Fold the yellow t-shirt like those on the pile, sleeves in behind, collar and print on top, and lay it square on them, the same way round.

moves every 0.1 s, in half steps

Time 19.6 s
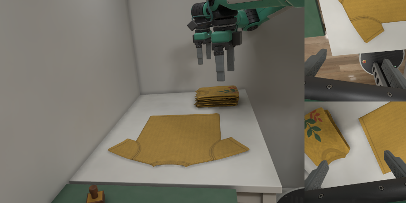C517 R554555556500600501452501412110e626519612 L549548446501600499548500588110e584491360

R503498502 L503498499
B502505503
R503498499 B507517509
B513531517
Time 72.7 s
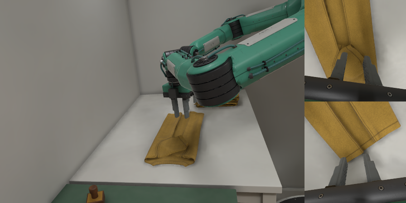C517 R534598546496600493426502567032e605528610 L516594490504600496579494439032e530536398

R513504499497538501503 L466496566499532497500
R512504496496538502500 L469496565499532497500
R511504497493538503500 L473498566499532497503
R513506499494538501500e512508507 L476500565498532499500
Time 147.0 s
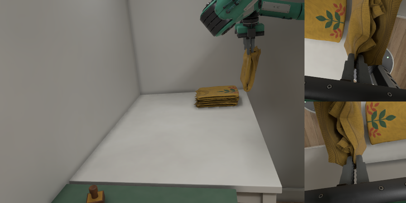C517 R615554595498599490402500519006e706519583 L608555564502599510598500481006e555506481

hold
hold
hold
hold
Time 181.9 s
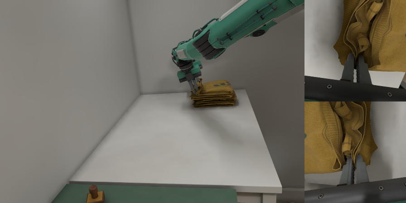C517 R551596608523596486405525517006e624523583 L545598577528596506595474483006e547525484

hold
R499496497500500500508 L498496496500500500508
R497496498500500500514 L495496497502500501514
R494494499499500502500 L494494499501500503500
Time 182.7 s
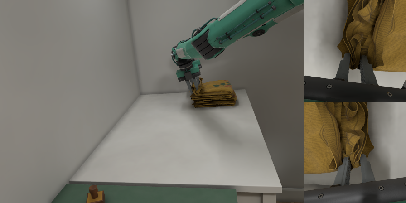C517 R549596609520597486404522517020e624523583 L543597578524597506596477483020e547525484

R494480499501500506500 L494482499501500506500
R494476499502500508500 L494476499502500508500
R494474499502500508500 L495474497502500508500
R496472500502500508500 L495472497502500508500
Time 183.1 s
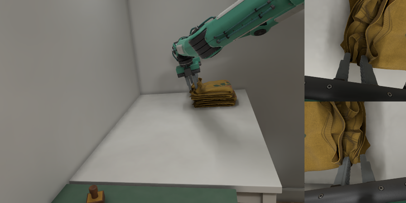C517 R548592609515598487403518518020e627523586 L542593578519598507597482482020e544524482

R496470500502500508500 L494472499502500508500
R497470498501500510500 L496470500502500508500
R498470499501500510500 L498468499502500508500
R502470497501500510500 L502468497502500508500
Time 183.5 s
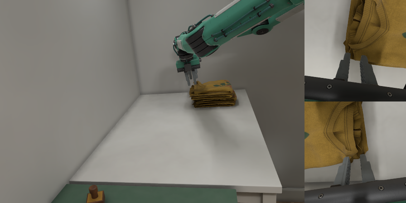C517 R547585609508599488402510518020e632522590 L541587578513599509598489482020e541522481

R508470495502500508500 L506470494501500510500
R511472493502500508500 L511472493501500510500e489486498
R513472494502500508500 L515474495502500508500
R512482496501500506500 L509482496501500506500
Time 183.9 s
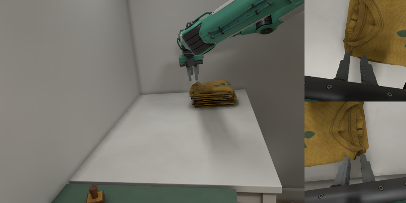C517 R549580609502599490402504518020e639523594 L543582578506599510598496482020e538520479

R505492496 L505492496
hold
hold
hold
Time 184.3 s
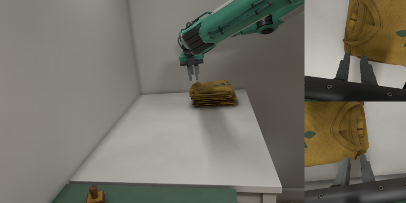C517 R549580609502599489402504518020e640523594 L543581578506599509598496482020e538519479

R502498497 L502500497
Re494496491 Le507492504
Re491488487 Le510486506
Re490480486 Le515480507
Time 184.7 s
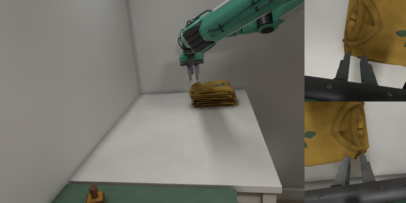C517 R549580609502599489402504518020e640522594 L543581578506599509598496482020e539518479

R502500497e490476486 Le516478508
Re488472485 Le516476508
Re488470485 Le518474509
Re488472485 Le518476509
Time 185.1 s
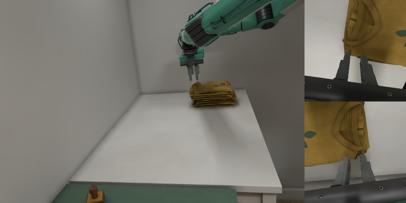C517 R549580609502599489402504518020e639517592 L543581578506599509598496482020e541513480

Re488476485 Le516478508
Re489480488 Le514482508
R501494498e489484491 L499496497e512486507
Re491490492 Le508492505
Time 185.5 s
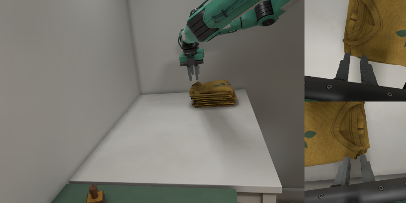C517 R549580609502599489402504518020e638513590 L543581578506599509598496482020e543510480

hold
R500498496
hold
hold
R519498496501502503516 L520498494502500501515
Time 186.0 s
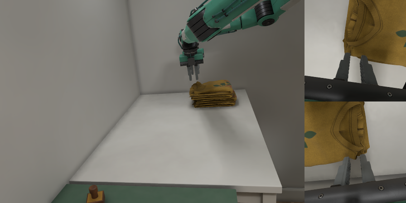C517 R549580609502599489402503518020e638512590 L543581578506599510598496482020e543509480

R536500492501502503530 L540502489502500501529
R549504490 L548504487501500503500
R545504488499500502522 L545504488501500503517
R541506490 L540506489
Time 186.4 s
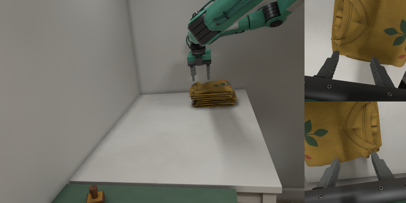C517 R559581607500599489402502519062e649515593 L553583576504599510598498482062e544512478

R537506490499500502513 L538508488500500500513
R540510489 L540510489
R542510489501500503511 L542512489501500503512
R542512489 L542512489
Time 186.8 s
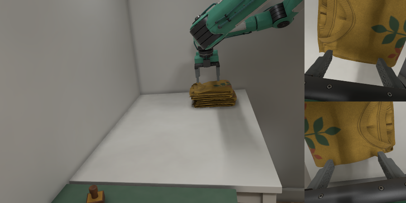C517 R567584605498599490402500519086e658518595 L561585574503599510598499482087e545515477

R539514491502500501506 L540514489501500503505
R531516491 L531516491
R521518492 L521520492
R513524494 L510524495e511504505
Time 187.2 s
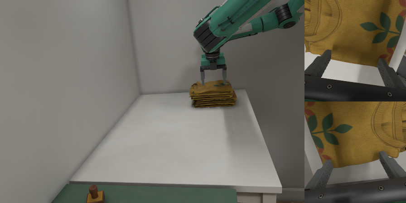C517 R573588604498599490402500519092e665519596 L567590573502599510598500482092e548518477

R508528495 L505528496
R502530497 L502530497
R502532497 L505530496
R502524497 L502524497
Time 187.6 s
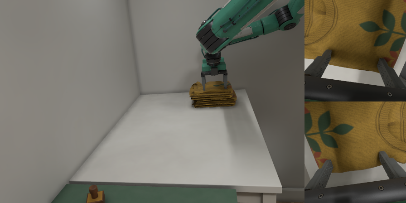C517 R573595604498599490402500519092e665521594 L568596573502599510598500482092e550520477

R502520497 L501520498
R499516497 L499516497
R499514497 L499514497
R501512498 L499512497
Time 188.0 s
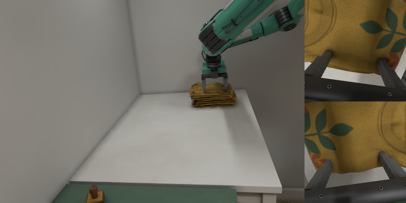C517 R573598604498599490402500519092e664522593 L568599573502599511598500482092e552521478

R501512498 L499512497
L499512497
hold
hold
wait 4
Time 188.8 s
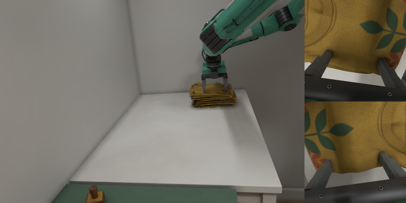C517 R573598604498599490402500519092e664522593 L568599573502599511598500482092e552521478

hold
R501508498 L499510497
R501498498e502506497 L499498497
R501484498 L499486497
R499472497 L499474497
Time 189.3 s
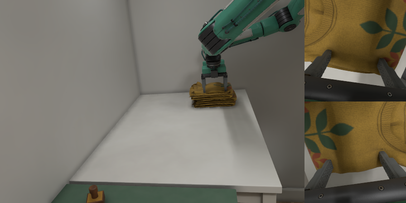C517 R573596604499599490402500519092e664523593 L567598573502599510598500482092e551521478

R497460498501500503518 L497462498502502501518
R492454497 L492454497
R489456498 L489456495500500500500
R492472497 L492472497
